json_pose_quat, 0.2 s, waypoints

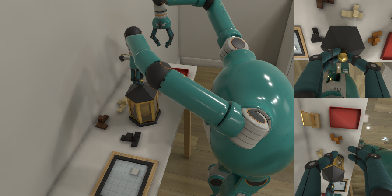R 365 -354 292, 0 0 -100, -100 3 0, 24, tips 0 -21 146, 12 20 147, -12 20 147. L 451 -124 230, 0 0 -100, -19 -98 0, 15, tips 0 18 145, 12 -13 146, -12 -15 147. Base. Camera 191 852 984, 18 -74 -65, -98 -15 -10
{"right": {"position": [0.365, -0.354, 0.292], "rotation": [0.002, -0.696, 0.718, 0.000], "gripper": 0.024, "thumb": [0.000, -0.021, 0.146], "index": [0.012, 0.020, 0.147], "middle": [-0.012, 0.020, 0.147]}, "left": {"position": [0.451, -0.124, 0.230], "rotation": [0.002, 0.995, -0.096, -0.001], "gripper": 0.015, "thumb": [0.000, 0.018, 0.145], "index": [0.012, -0.013, 0.146], "middle": [-0.012, -0.015, 0.147]}, "base": [0.000, 0.000, 0.000]}

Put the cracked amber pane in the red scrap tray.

{"right": {"position": [0.367, -0.349, 0.289], "rotation": [0.002, -0.707, 0.707, 0.000]}, "left": {"position": [0.450, -0.124, 0.242], "gripper": 0.000, "thumb": [0.000, -0.003, 0.135], "index": [0.012, 0.003, 0.139], "middle": [-0.012, 0.004, 0.139]}}
